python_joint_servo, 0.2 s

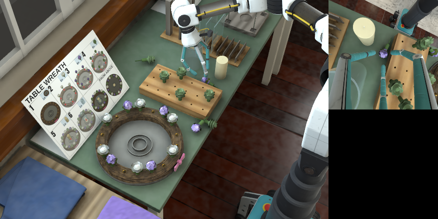R joints 81 36 -94 75 102 -95 -43, 559 -242 844, -42 5 -91, 13 99 0, 53, tips 0 -34 199, 28 16 200, -29 17 200. Torso joints 378. Base. Camera -1 936 2229, 33 -52 -78, -85 -53 -1
arm.servo_j([1.420, 0.627, -1.644, 1.312, 1.786, -1.663, -0.753])
arm.gripper.move(0.053)
arm.move_thumb(0.000, -0.034, 0.199)
arm.move_index(0.028, 0.016, 0.200)
arm.move_middle(-0.029, 0.017, 0.200)
torso.move(0.378)
base.move(0.000, 0.000, 0.000)

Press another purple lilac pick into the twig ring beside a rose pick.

arm.servo_j([1.401, 0.602, -1.674, 1.313, 1.745, -1.662, -0.710])
arm.gripper.move(0.044)
arm.move_thumb(0.000, -0.032, 0.199)
arm.move_index(0.026, 0.014, 0.200)
arm.move_middle(-0.027, 0.016, 0.200)
